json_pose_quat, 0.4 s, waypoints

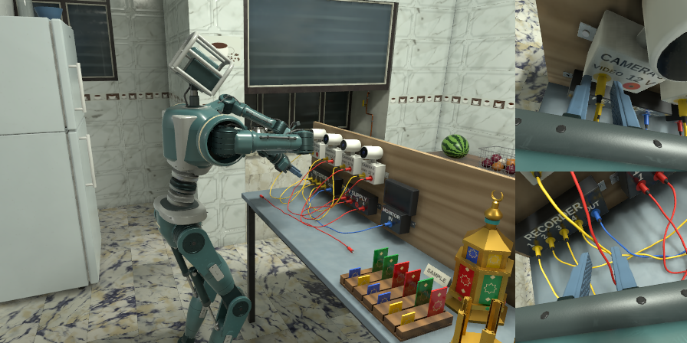R 523 -19 163, 76 -23 -61, -39 -91 -15, 27. L 697 129 223, 77 -22 -60, -15 -97 16, 27. Base. Camera -463 -1346 663, 48 83 -29, 87 -50 0
{"right": {"position": [0.523, -0.019, 0.163], "rotation": [0.021, 0.871, -0.214, 0.442], "gripper": 0.027}, "left": {"position": [0.697, 0.129, 0.223], "rotation": [0.108, 0.895, -0.034, 0.432], "gripper": 0.027}, "base": [0.000, 0.000, 0.000]}

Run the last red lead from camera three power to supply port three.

{"right": {"position": [0.488, -0.168, 0.158], "rotation": [0.147, 0.802, -0.405, 0.413], "gripper": 0.024}, "left": {"position": [0.637, 0.128, 0.224], "rotation": [0.048, 0.894, 0.060, 0.441]}}
